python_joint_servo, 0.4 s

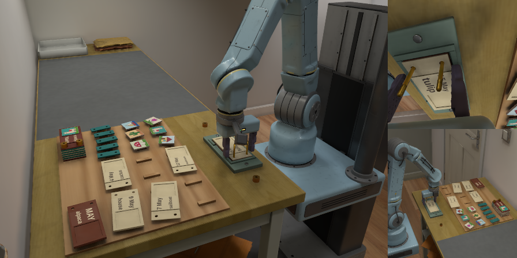R joints -23 8 -4 137 -10 41 97, 355 105 808, 1 0 -100, 100 1 1, 65. Torso joints 334. Camera 714 749 1247, -34 -83 -45, -92 38 -1
arm.servo_j([-0.407, 0.134, -0.070, 2.389, -0.167, 0.709, 1.702])
arm.gripper.move(0.065)
torso.move(0.334)

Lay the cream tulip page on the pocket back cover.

arm.servo_j([-0.403, 0.051, -0.071, 2.319, -0.228, 0.887, 1.634])
arm.gripper.move(0.063)
